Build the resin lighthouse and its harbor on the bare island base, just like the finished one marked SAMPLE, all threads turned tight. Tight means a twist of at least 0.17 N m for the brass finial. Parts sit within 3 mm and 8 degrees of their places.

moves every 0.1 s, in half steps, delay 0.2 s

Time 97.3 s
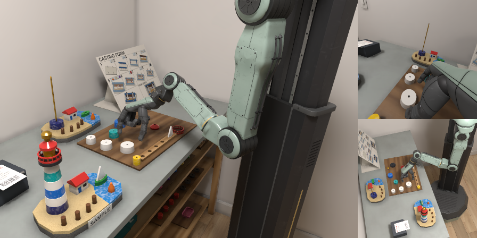C526 R463644508481591464411499545053t519507649i519605650m508552590r486548580e555615454

R495512489t500502500i500496500
R489526481t500504500i500495500
R489534481i500495500
R491534486502502499500t500504500i500495500
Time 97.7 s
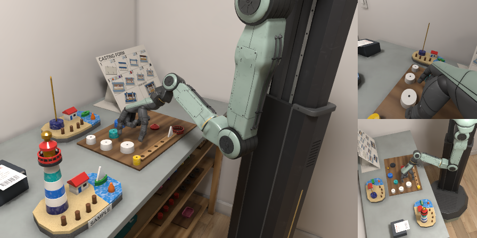C526 R462646506481591463411500545051t519508649i519603650m508552590r486548580e555615453

R497530493t500504500i500495500
R501524497t500504500i500495500
Rt500504500i500495500
Rt500504500i500495500
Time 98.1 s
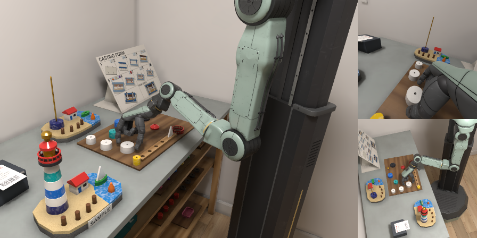C526 R461652504482592464411500546044t519512649i519597650m508552590r486548580e557615451

Rt500504500i500495500
R500500500t500504500i500495500
Rt500504500i500495500
Rt500504500i500495500
